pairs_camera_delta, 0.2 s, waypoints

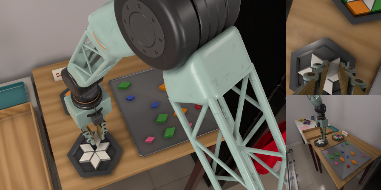R -169 148 1068, -2 59 81, 82 -45 35, 26. Camera 1026, 4 -59 -81

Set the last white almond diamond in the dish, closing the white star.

position x=-8 y=+2 z=+1 rotation rx=+0.1 ry=-2.0 rz=-1.2 grip=-1
